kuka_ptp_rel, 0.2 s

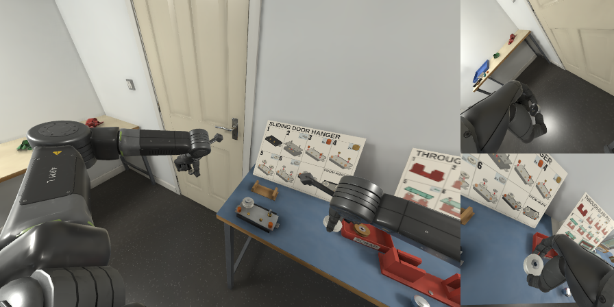R joints 87 25 -88 107 -130 96 -84, 490 -64 134, 0 0 -100, 95 -30 0, 41, tips 15 18 124, 24 74 125, 6 73 125, -10 41 57, -22 41 52. L joints 118 67 -126 108 63 -93 117, 436 461 138, 1 0 -100, -21 -98 0, 11, tips 18 -29 106, 18 -64 108, 7 -45 65, -10 -42 58, -22 -41 52. Torso joints 324. Base. Camera 79 48 576, 71 44 -55, 52 -85 -1

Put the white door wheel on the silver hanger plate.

R: PTP_REL {A1 0.37, A2 -7.21, A3 -0.25, A4 -5.17, A5 0.29, A6 0.51, A7 0.60}
R: GRIP(26.0)
L: PTP_REL {A1 0.05, A2 0.00, A3 0.02, A4 0.14, A5 0.00, A6 -0.11, A7 0.09}
L: GRIP(7.6)
